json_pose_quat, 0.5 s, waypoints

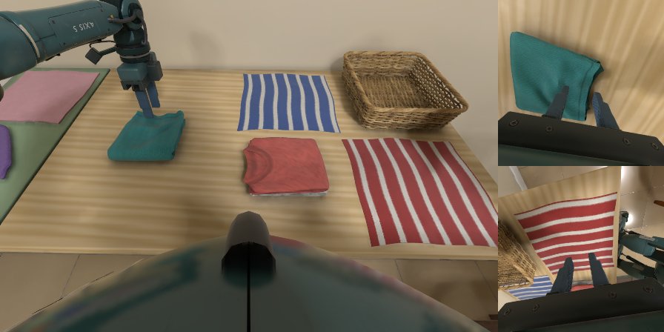R 348 -431 150, 5 26 -96, -100 1 -5, 28. L 592 249 48, -15 0 -99, 99 -3 -15, 43. Base. Head 0 52. Camera 105 0 428, 62 0 -79, 0 -100 0
{"right": {"position": [0.348, -0.431, 0.150], "rotation": [0.111, -0.699, 0.702, 0.073], "gripper": 0.028}, "left": {"position": [0.592, 0.249, 0.048], "rotation": [0.055, -0.717, -0.693, 0.054], "gripper": 0.043}, "base": [0.000, 0.000, 0.000], "head": [-0.001, 0.906]}

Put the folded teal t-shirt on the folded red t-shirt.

{"left": {"position": [0.593, 0.246, 0.018]}, "head": [0.001, 0.906]}
